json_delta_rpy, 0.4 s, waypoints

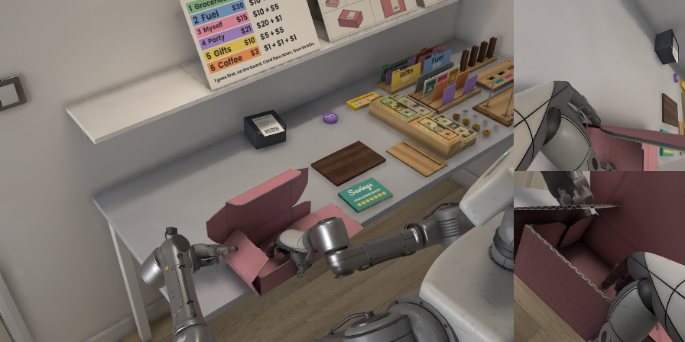R 603 7 10, 9 2 -100, 98 20 10, 54, tips 11 5 134, 16 105 134, 7 47 80, -11 44 71. L 701 128 78, -32 -94 -12, -71 16 68, 37, tips 13 -15 134, 17 -89 135, 7 -47 76, -11 -44 68. Base. Camera -199 664 1198, 63 -45 -63, -60 -80 -3

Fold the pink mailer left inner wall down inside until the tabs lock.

{"right": {"position": {"x": -6.8, "y": -0.8, "z": -20.1}, "rotation": {"roll": -1.5, "pitch": 5.1, "yaw": 0.7}, "grip": 0.38, "thumb": {"thumb_x": 1.0, "thumb_y": 6.6, "thumb_z": 0.3}, "index": {"index_x": 5.1, "index_y": -39.9, "index_z": -1.2}, "middle": {"middle_x": 0.0, "middle_y": 0.0, "middle_z": 0.1}, "ring": {"ring_x": 0.0, "ring_y": 0.0, "ring_z": -0.1}}, "left": {"position": {"x": 0.4, "y": -8.8, "z": 0.8}, "rotation": {"roll": 5.3, "pitch": 3.5, "yaw": 12.5}, "grip": 0.28, "thumb": {"thumb_x": -0.1, "thumb_y": -3.3, "thumb_z": 0.2}, "index": {"index_x": 0.0, "index_y": 6.1, "index_z": 0.4}, "middle": {"middle_x": 0.0, "middle_y": -0.1, "middle_z": -4.1}, "ring": {"ring_x": 0.0, "ring_y": -1.5, "ring_z": -3.8}}, "base": {"forward": 0.2, "left": 0.0, "turn_left": 0.0}}
